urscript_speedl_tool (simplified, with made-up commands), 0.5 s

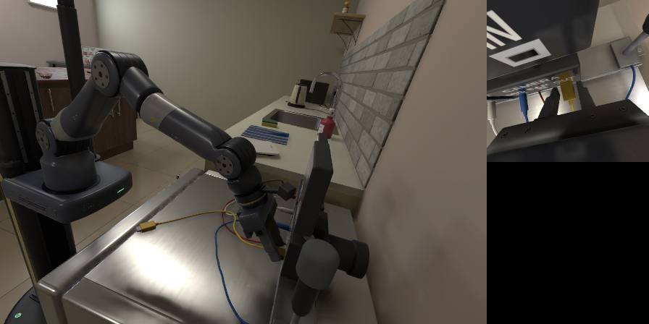R 126 358 373, 53 83 -17, -30 0 -95, 35. Base. Camera 1386, 6 40 91, 99 -15 0

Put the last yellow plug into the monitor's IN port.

speedl(in_tool([-0.003, 0.000, -0.033, -0.01, 0.00, 0.01]), a=5)
rq_move(173)
set_base([0.000, 0.000, 0.000])
